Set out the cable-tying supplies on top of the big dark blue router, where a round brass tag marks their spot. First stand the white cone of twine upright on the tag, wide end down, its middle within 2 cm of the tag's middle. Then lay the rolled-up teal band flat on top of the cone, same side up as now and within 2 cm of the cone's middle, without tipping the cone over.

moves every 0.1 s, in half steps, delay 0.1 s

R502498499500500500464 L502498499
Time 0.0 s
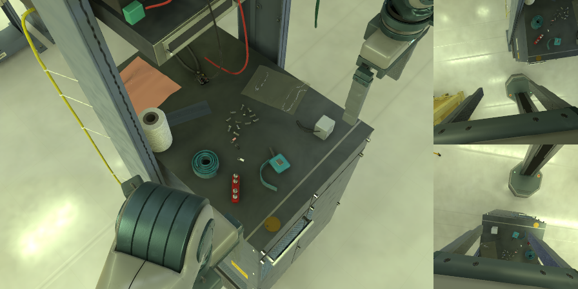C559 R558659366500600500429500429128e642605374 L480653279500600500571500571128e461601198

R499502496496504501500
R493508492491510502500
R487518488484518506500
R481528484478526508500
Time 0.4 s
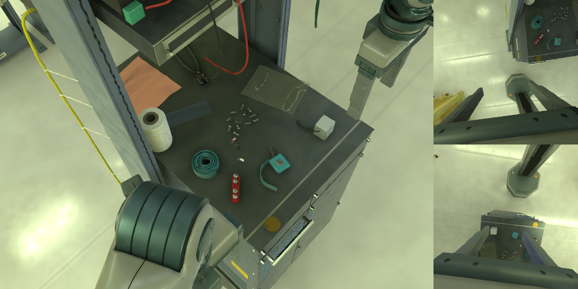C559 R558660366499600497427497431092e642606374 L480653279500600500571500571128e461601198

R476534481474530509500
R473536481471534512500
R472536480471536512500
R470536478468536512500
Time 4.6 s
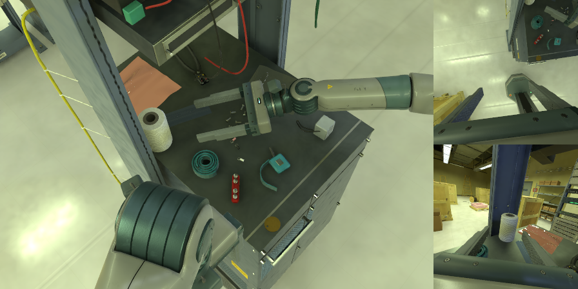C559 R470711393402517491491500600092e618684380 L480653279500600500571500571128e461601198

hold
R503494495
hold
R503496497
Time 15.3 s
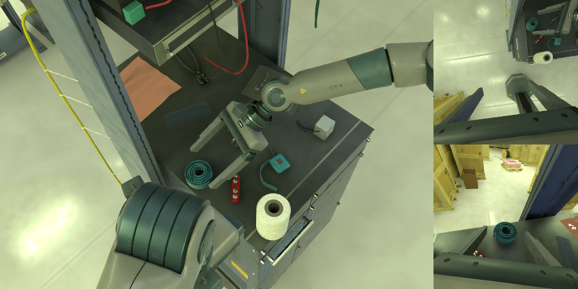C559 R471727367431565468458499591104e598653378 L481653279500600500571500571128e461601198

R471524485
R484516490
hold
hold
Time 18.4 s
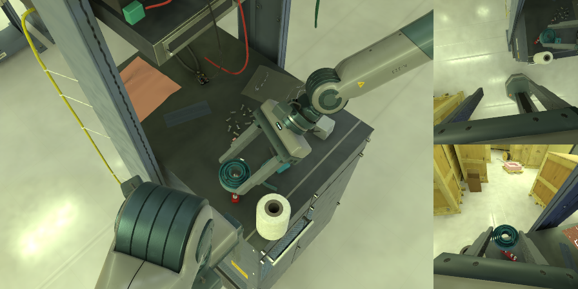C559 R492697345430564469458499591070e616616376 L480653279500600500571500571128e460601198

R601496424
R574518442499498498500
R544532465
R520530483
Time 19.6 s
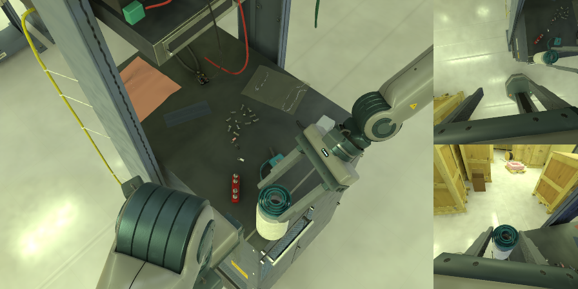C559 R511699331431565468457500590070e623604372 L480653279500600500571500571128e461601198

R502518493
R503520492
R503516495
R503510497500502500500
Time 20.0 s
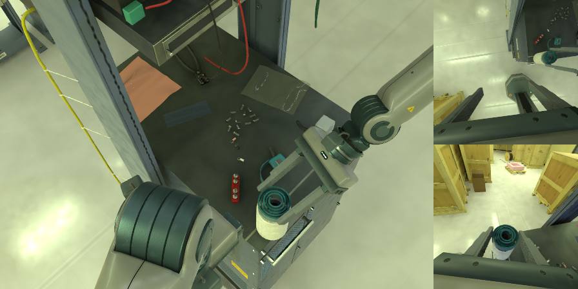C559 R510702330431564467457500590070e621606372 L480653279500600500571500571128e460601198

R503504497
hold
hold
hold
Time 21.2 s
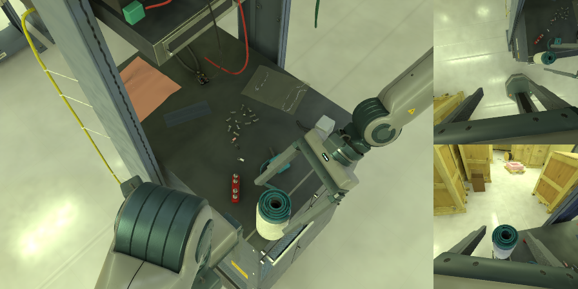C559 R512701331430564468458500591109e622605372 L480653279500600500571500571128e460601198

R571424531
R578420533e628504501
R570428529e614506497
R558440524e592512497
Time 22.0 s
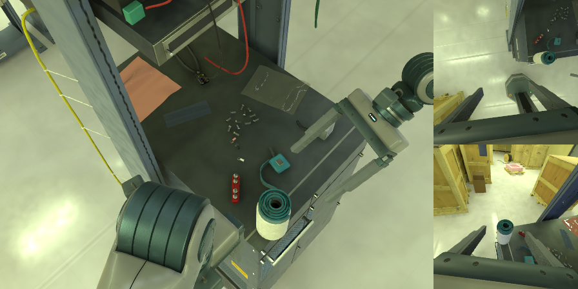C559 R530683339430564468458500591109e654605372 L481653279500600500571500571128e461601198

hold
hold
hold
hold
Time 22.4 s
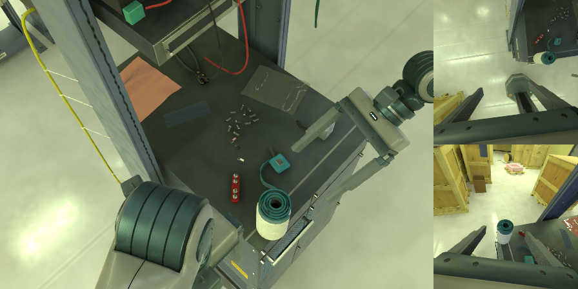C559 R530682339430564468458500591109e654605372 L480653279500600500571500571128e461601198

hold
hold
hold
hold
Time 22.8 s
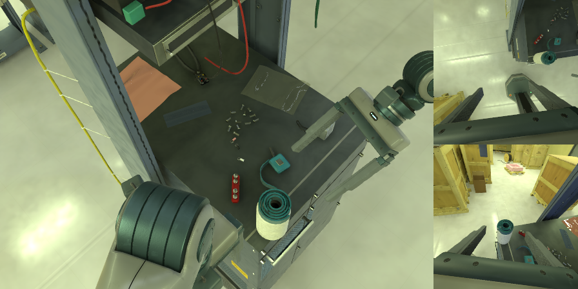C559 R530682339430564468458500591109e654605372 L480653279500600500571500571128e461601198

hold
hold
hold
hold
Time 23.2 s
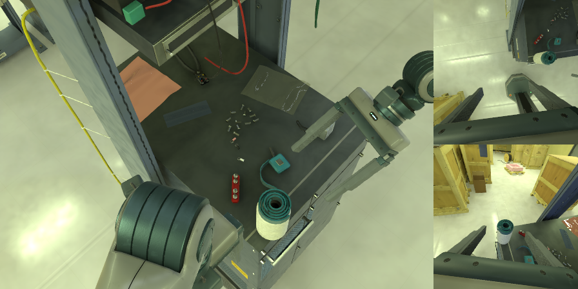C559 R530682339430564468458500591109e654605372 L480653279500600500571500571128e461601198

done
